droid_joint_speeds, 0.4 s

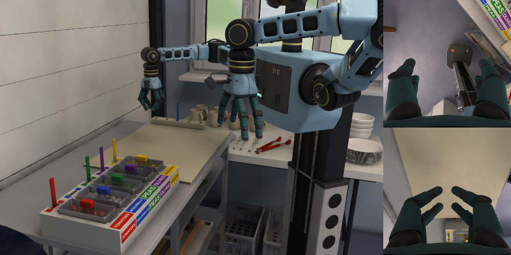R joints 69 98 -70 101 -87 89 44, 370 -519 198, 0 1 -100, -76 65 0, 15, tips 18 -16 131, 19 16 131, -19 16 131, -19 -16 130. L joints -11 131 33 126 -47 80 -42, 347 220 338, 0 0 -100, 0 -100 0, 112, tips 19 66 131, 19 -66 131, -19 -66 131, -19 66 131. Torso joints 784. Base. Camera 766 981 619, -34 -88 -32, -93 36 1

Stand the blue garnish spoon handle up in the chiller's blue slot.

[0.17, 0.38, -0.31, -0.29, 0.07, -0.10, -0.66, 0.86, 0.000, 0.000, 0.000, 0.000, 0.000, 0.000, 0.000, 0.000, 0.000, 0.000, 0.000, 0.000, -0.01, 0.00, -0.01, 0.00, -0.01, -0.01, 0.00, 0.00, 0.000, 0.000, 0.000, 0.000, 0.000, 0.000, 0.000, 0.000, 0.000, 0.000, 0.000, 0.000, 0.004, 0.000, 0.000, 0.000]
